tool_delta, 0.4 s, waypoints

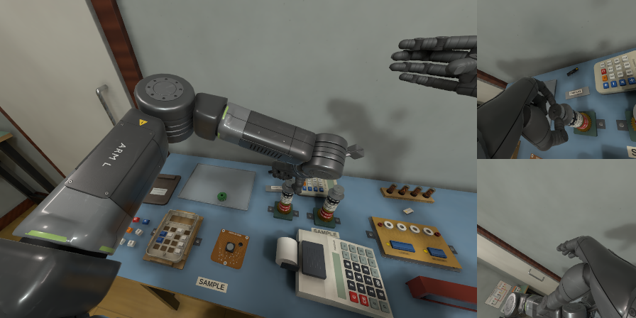R 262 62 283, -99 3 17, 17 1 99, 96, tips 15 -12 123, 21 106 124, 4 106 125, -13 107 122, -28 104 102. L 144 418 364, 1 100 0, 27 0 -96, 13, tips 18 -27 106, 17 -66 107, 6 -44 64, -10 -41 57, -21 -40 52. Camera 567, -2 65 76, 100 2 0

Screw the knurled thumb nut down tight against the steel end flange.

R500500500500500500500 L501497501499499600487t501489496i502512495m500499498r500498499l500500500
